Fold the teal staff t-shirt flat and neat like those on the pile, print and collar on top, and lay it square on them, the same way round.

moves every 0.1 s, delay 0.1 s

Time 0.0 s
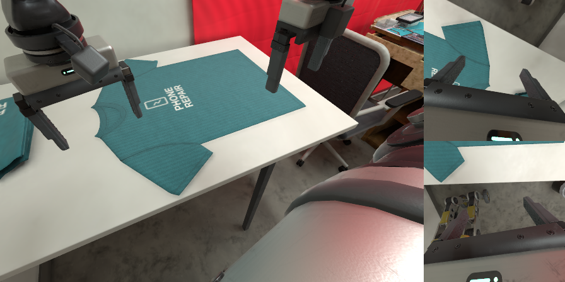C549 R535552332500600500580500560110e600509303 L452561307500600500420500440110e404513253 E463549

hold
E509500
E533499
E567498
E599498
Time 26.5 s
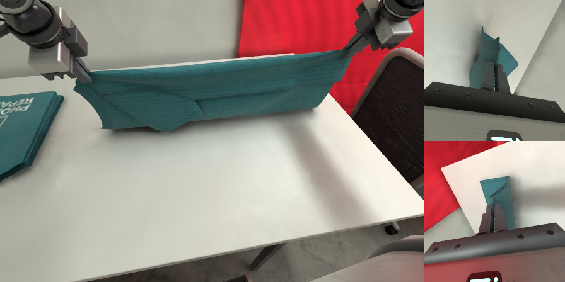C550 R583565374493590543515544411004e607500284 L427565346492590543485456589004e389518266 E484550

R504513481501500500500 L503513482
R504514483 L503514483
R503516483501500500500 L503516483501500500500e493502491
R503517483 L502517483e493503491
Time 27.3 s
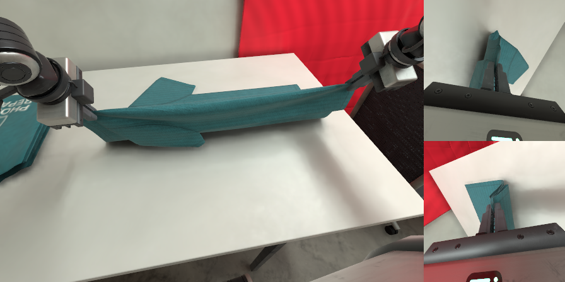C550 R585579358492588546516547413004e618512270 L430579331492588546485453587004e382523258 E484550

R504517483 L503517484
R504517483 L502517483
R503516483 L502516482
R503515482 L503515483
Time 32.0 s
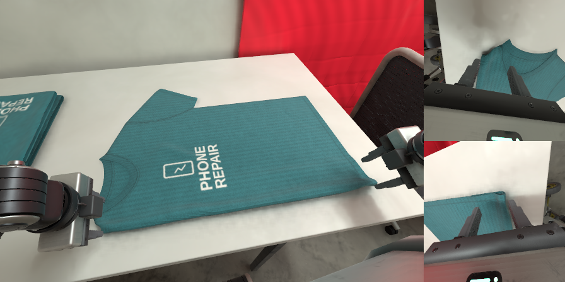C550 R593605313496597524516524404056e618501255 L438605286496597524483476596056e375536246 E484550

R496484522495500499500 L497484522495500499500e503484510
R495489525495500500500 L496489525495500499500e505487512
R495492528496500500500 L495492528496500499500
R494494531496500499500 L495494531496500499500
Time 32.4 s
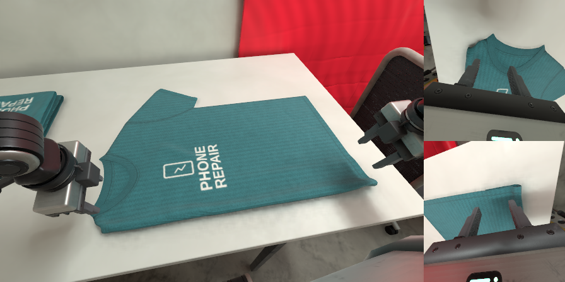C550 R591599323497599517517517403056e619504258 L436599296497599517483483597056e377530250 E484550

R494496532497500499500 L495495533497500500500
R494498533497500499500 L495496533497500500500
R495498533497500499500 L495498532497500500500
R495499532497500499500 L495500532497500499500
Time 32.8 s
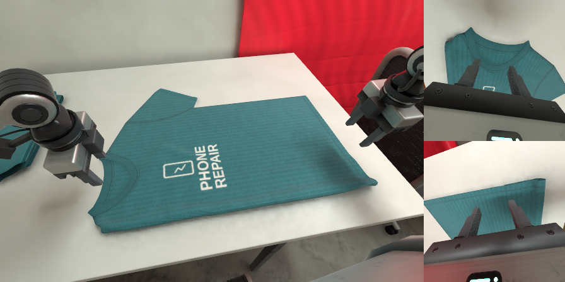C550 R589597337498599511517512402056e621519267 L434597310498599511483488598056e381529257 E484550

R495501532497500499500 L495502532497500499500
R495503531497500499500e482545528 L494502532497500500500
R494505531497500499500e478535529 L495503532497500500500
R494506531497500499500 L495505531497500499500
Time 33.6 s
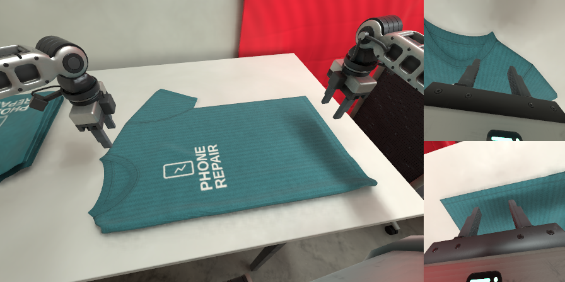C550 R584601364500600502517502401056e604551292 L430601337500600502483498599056e395533273 E484550

R496514519499500500500 L496513520499500500500
R497514514 L497514516
R499511511 L499512511
R499508507 L499507507
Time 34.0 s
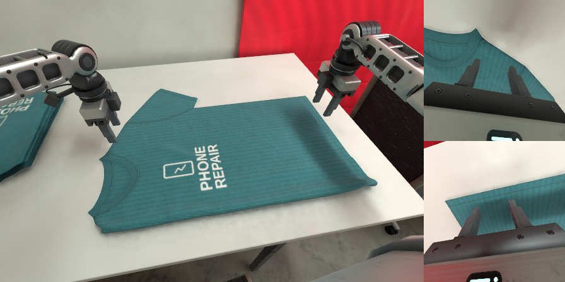C550 R582607372500600500517500401056e594554300 L428607345500600500483500599056e404537278 E484550

R499504503 L499504503
hold
hold
hold
R501502500 L500501500
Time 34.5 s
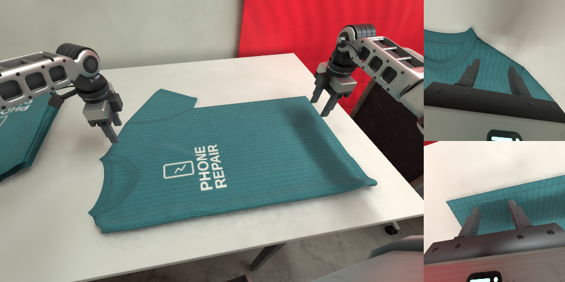C550 R582608373500600500517500401056e592554301 L428608346500600500483500599056e406538279 E484550

R501504501 L500503501
R500507501 L500507501
R500510501 L500511501e504502502
R500513500 L499513501
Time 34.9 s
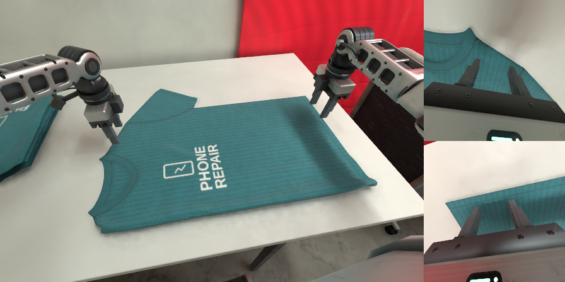C550 R582610373500600500517500401056e592555302 L428610347500600500483500599056e406539279 E484550

R500514501 L499514501
R500513501 L500514500
R500511501 L500511501
R500508500 L500507501
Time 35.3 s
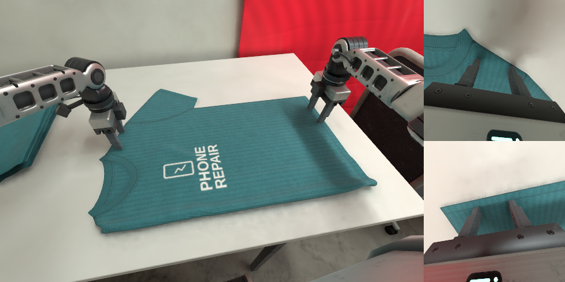C550 R582616374500600500517500401056e590557302 L428616347500600500483500599056e408542280 E484550

R500505500 L500505500
hold
hold
R500503500499500500497 L500503500500500500497
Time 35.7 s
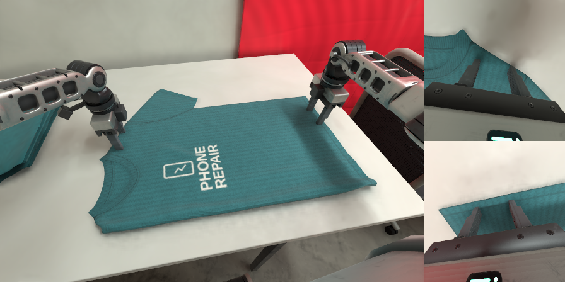C550 R582617374500600501517501401056e590557302 L428618347500600500483500599056e409543280 E484550

R500503500499500500508
hold
R500503500500500500497 L500502500500500500497
hold
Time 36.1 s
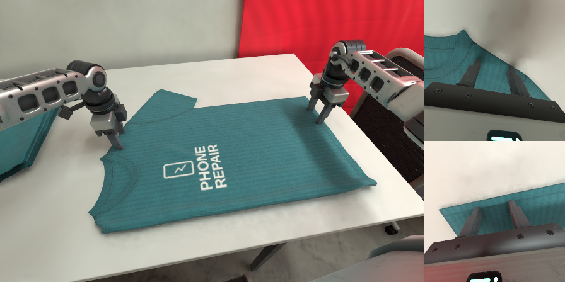C550 R582617374500600500517500401052e589557303 L428618347500600500483500599050e409543281 E484550

R500503500500500500497 L500502500500500500497
hold
R500503500499500500497 L500502501500500500497
hold
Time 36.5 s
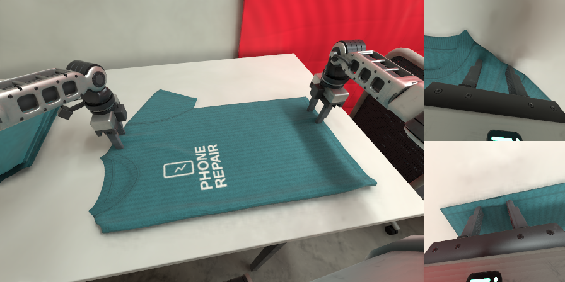C550 R582617374500600500517500401045e590557302 L428618347500600500483500599044e409543280 E484550

R500503500500500500497 L500502500500500500497
hold
R500503499500500500497 L499502500500500501497
hold
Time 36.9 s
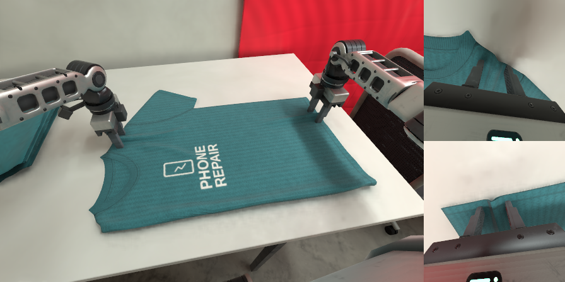C550 R582617374500600501517501401040e589557302 L428618347501600500483500599039e409543280 E484550

R500503500499500500497 L500502500500500500497
hold
R500503500500500500497 L499503501500500500497
hold
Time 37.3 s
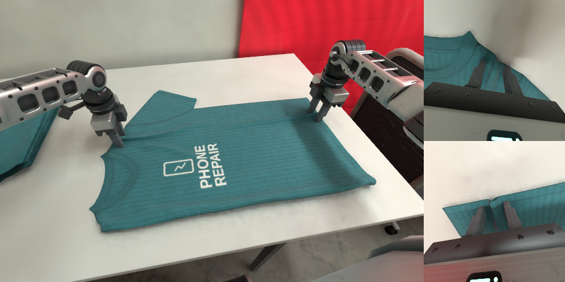C550 R582617374500600500517500401034e589557303 L428618347500600500483500599033e409543280 E484550

R500503499500500500497 L500502500500500500497
hold
R500503500499500500497 L500502500500500501497
hold
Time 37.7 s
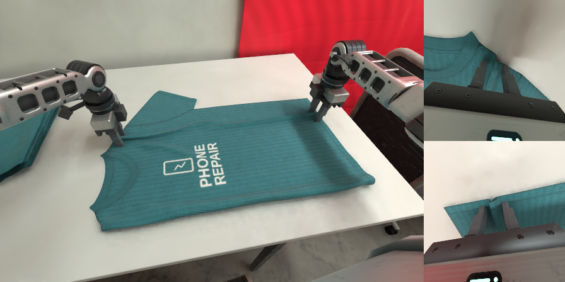C550 R582617374500600501517501402028e590557302 L428618347501600500483500599027e409543280 E484550

R500503500500500500497 L500502500500500500497
hold
R500503500500500500497 L499503500500500500497
hold
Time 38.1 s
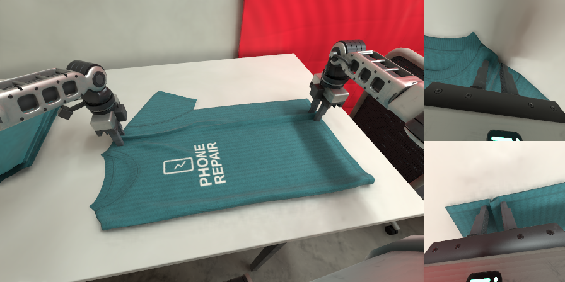C550 R582617374500600501517501402023e590557302 L428618347500600500483500599021e409543280 E484550

R500503500499500500497 L499502500500500500497
hold
R500503500500500500497 L500502501500500500497
hold
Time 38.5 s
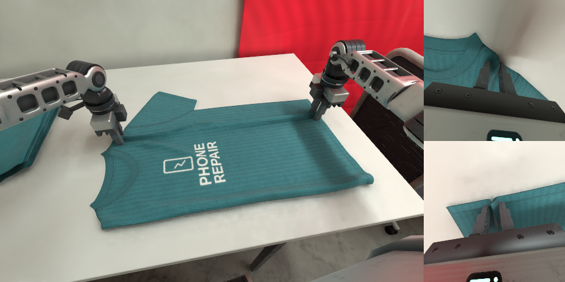C550 R582617374500600500517500402017e589557303 L428618347501600500483500599016e409543280 E484550

R501503499500501500497 L499502500500500501497
hold
R500503500499500500497 L499502500500500500497
hold
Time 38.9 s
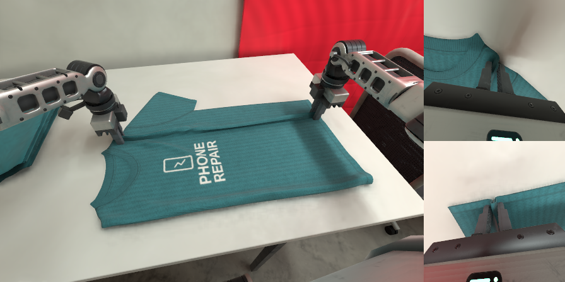C550 R582617374500600501517501401012e590557302 L428618347500600500483500599010e409543280 E484550

R500503500500500500497 L499503500499500500497
hold
R501503500499500500497 L500502500
hold
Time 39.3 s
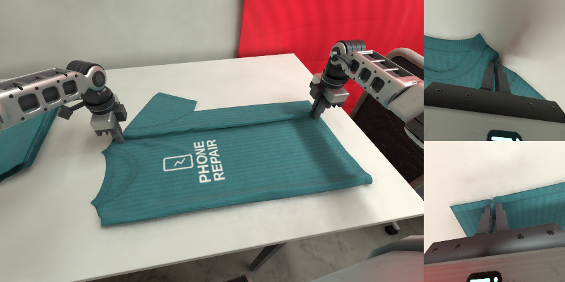C550 R582617374500600501517501401004e590557302 L428618347501600500483500599005e409543281 E484550

hold
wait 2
R500503500500500499508
hold
R500503499500500500500
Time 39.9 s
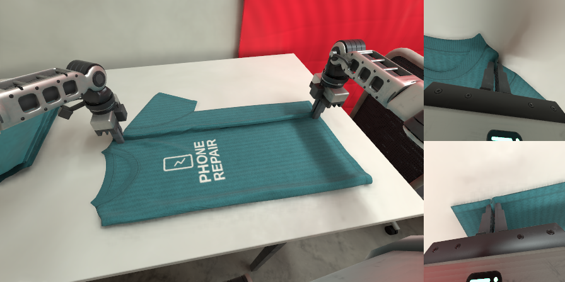C550 R582617374500600500517500401005e589557303 L428618347501600500483500599005e409543281 E484550

hold
hold
hold
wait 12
R500503500499500500490
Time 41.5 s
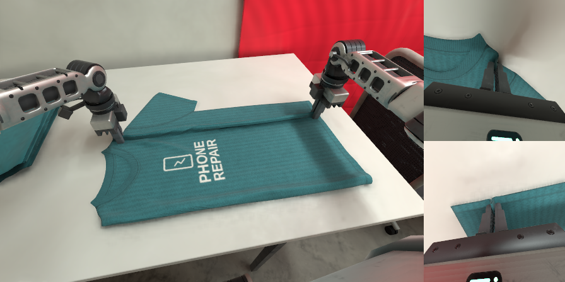C550 R582617374500600500517500401005e590557302 L428618347500600500483500599005e409543281 E484550

hold
hold
R500503500500500500500
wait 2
R501500499 L500500499
R501497498 L499497498
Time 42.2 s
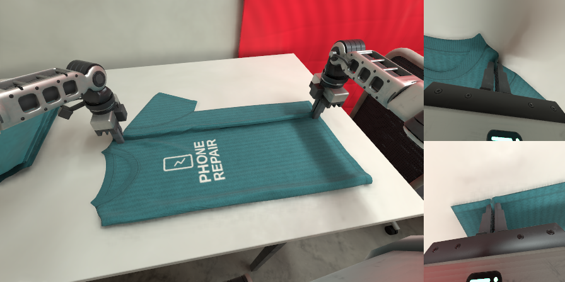C550 R582617374500600500517500402004e589557303 L428618347500600500483500599005e409543281 E484550

R502494496 L499493496
R502490494 L500489494
R502486492 L501486492
R502484490 L501484490
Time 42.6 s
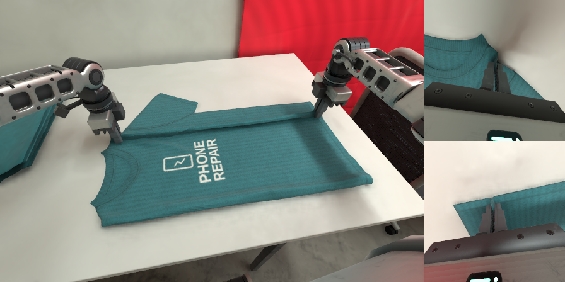C550 R583615372500600500517500402004e592556301 L428615345500600500483500599005e406541279 E484550

R503482487 L501481488
R503480485 L502480485e484485491
R504479484 L502479484
R504479483 L502480483
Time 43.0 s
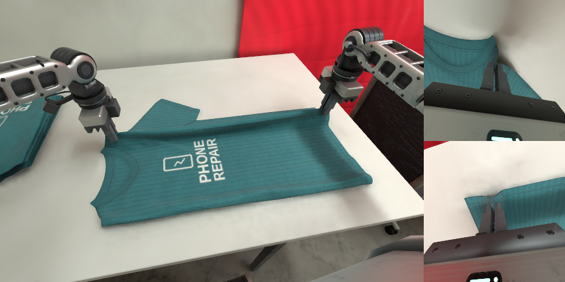C550 R584607367500600500517500402004e599554296 L429607340500600500483500599005e400536276 E484550

R503479482 L503480482
R503480482 L503480481
R504480482499500500500e513493487 L503480481
R503481481 L503480481
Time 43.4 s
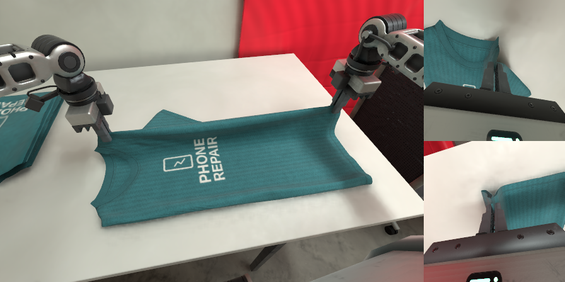C550 R585598359500600500517500402004e606549290 L430598332500600500483500599005e393531271 E484550

R503481481 L503481481499500500500
R504481481e508492493 L503481481e491487491
R504482480499500500500e512484487 L503482480499500500500
R504482480 L503482480
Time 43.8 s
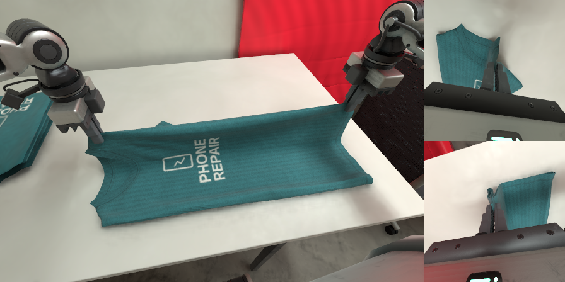C550 R587589351500600499517499402004e611546284 L431589324500600500483500599005e389527266 E484550

R504481480499500500500 L503482480499500500500
R503482480 L504482480
R503483480 L504482480499500500500
R504482480499501500500 L503482480498500500500
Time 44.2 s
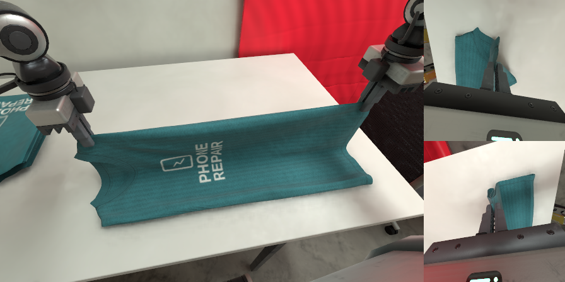C550 R588581342501600498518498402004e617536277 L433581315500600499483501599005e385523262 E484550

R504482479498500500500 L503483479
R504483479498500500500 L503483479498500499500
R504484478498500500500 L504484478498500499500
R504484478498500500500 L504484478498500500500
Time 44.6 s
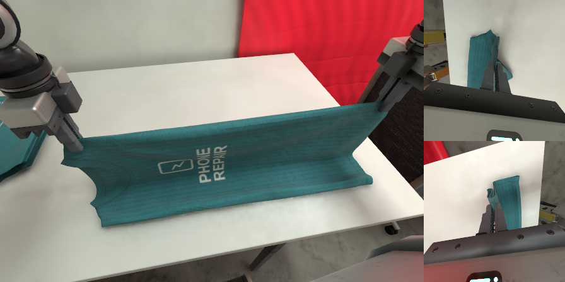C550 R590573333501600497517497402004e620525270 L434574306501600497483504598005e382520258 E484550

R504485478498500500500 L504485478498500500500e496490491
R504486477498500500500 L503486478498500500500
R504486477498500500500 L504487477498500500500
R504487477497500499500 L504487476497500499500
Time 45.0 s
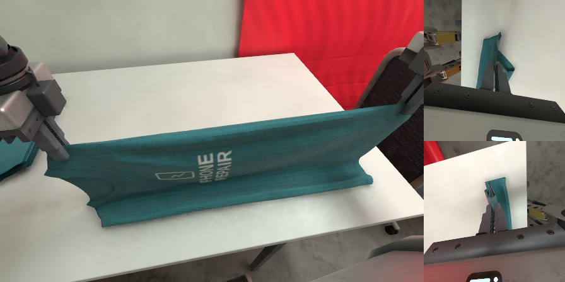C550 R592567323501600494517494402004e621513261 L436567296501600494483506598005e380516253 E484550

R504488477497500499500 L504488476497500499500
R505489477497500499500 L504489477497500500500
R504490478497500500500 L503490479497500500500
R503492481497500500500 L503492482497500499500
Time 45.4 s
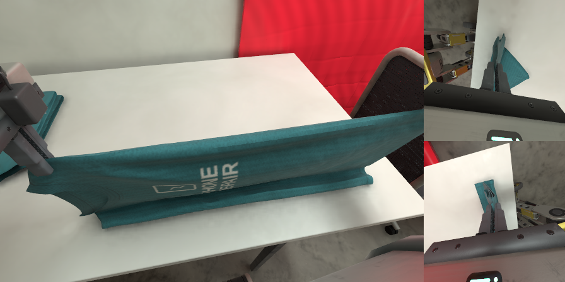C550 R593561313502600490517490402004e620505252 L438561286502600490483510598005e378514250 E484550

R503494485 L503494485
R502495488498500499500 L502496488498500500500
R502497492 L501497492
R501498496499500500500 L501498495
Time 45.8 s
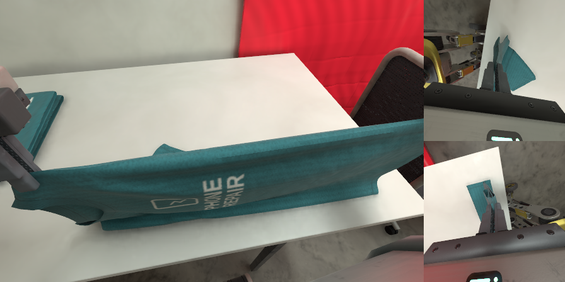C550 R595558306503599487517487402004e619502246 L439559279502599487483513598005e377513248 E484550

R501499498
L500500500499500500500
hold
L500500500
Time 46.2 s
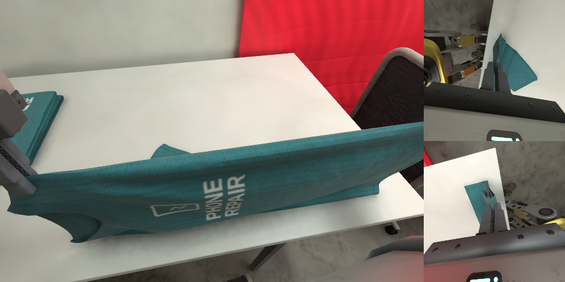C550 R595558305502599487517486402004e619501244 L439558278502599486483514598005e377513247 E484550

hold
hold
hold
hold
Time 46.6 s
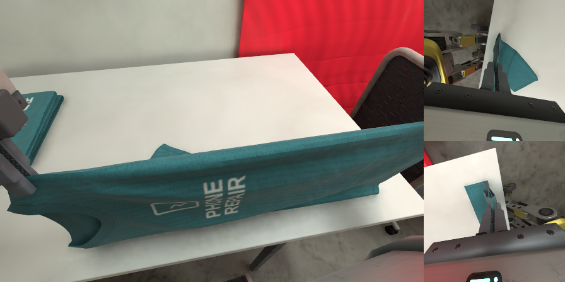C550 R595558305502599487517486402004e619501244 L439558277502599486483514597005e377513247 E484550

hold
hold
hold
hold
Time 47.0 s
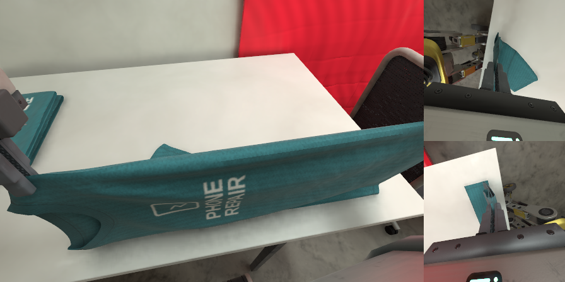C550 R595558305502599487517486402004e619501244 L439558278502599486483514597005e377513247 E484550

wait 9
R500501501 L499501501
R500503502 L499503502
R499505504499500500500 L499505504
R499507506 L499507506
R499508509 L499508509499500500500e502499504
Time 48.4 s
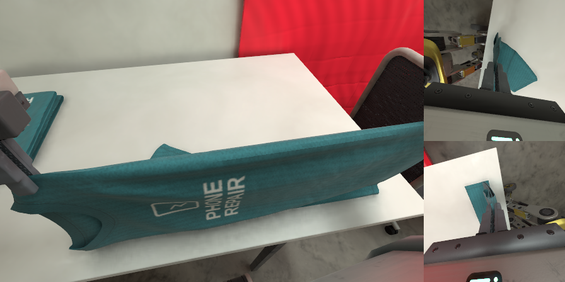C550 R595559306502599486517486402004e619502246 L439559279502599486483514597005e377514248 E484550

R498508512499500499500 L498508512e502500505
R497508515 L497507515499500500500
R497507517499500500500 L497507517
R498506517499500500500 L497507518499500500500
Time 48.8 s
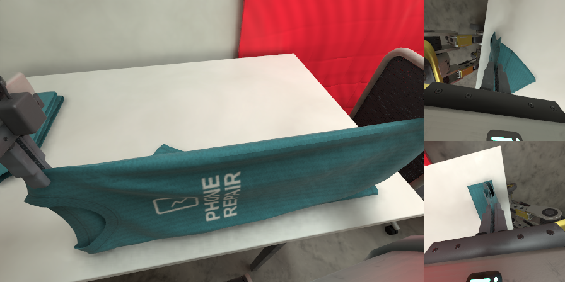C550 R594563311503599485517485403004e620505253 L438563284503599485483516597005e378515250 E484550

R498506517498500500500 L497506518499500499500
R497507517 L497507518
R497509516499500499500 L497508517499500500500
R497510515 L497509515
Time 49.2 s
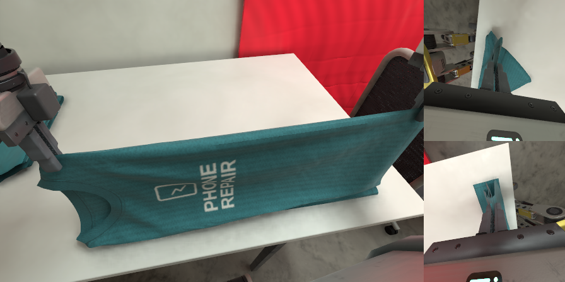C550 R593566318503598483517483403004e621513262 L437566291503598483483517597005e380517254 E484550

R498511514 L497511514499500500500
R498511513499500500500 L497512514
R498512513 L498512514
R498513514499500499500 L498513514499500500500
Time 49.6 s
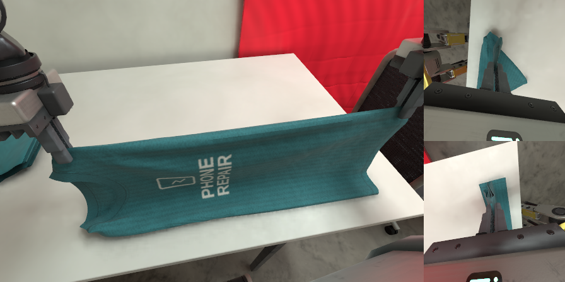C550 R591571324503598482517482403004e620524270 L436571298504598481483519597005e382519258 E484550

R498514513499500499500 L498513513
R498514513 L497514513
R498514513499500500500 L497514513500500500500e506503508
R498514513 L498514513499500500500
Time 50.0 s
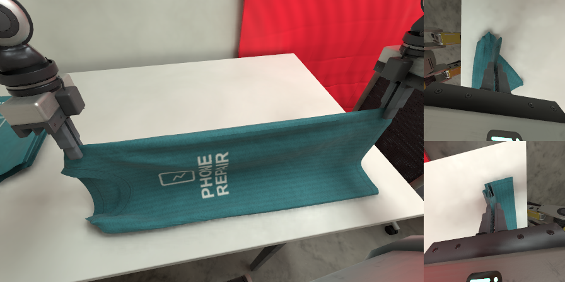C550 R590577330504598481517480403004e618535276 L435577304504598480483520596005e384522261 E484550

R498515513499500499500e492511513 L498514513
R498514512e493506512 L498514513499500500500
R497513513499500500500e493506511 L497513513
R498513513e492506512 L498513513499500500500
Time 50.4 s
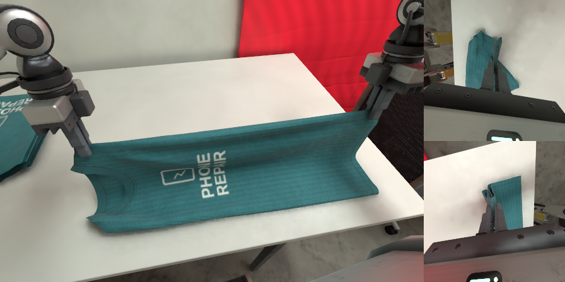C550 R589583336504598479517479404004e614541282 L434583310504598479483522596005e387524265 E484550

R498513513499500500500e492505511 L497514514
R498513513499500499500e490507513 L497513514499500500500
R498513514498500499500e489506514 L497513514498500500500
R498513514498500499500e489504514 L498512514498500499500
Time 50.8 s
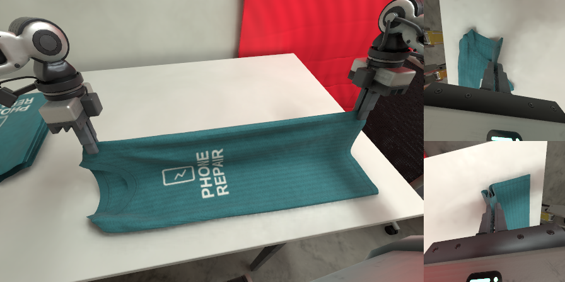C550 R588589342504597477516477404004e610544287 L433589316504597477483523596005e391527269 E484550

R498512514498500500500e488505514 L498512514498500499500
R498512513498500500500e487507514 L497512514498500500500
R498513513498500499500e487504514 L497512514498500500500
R498513514498500499500e486501516 L498513514498500500500
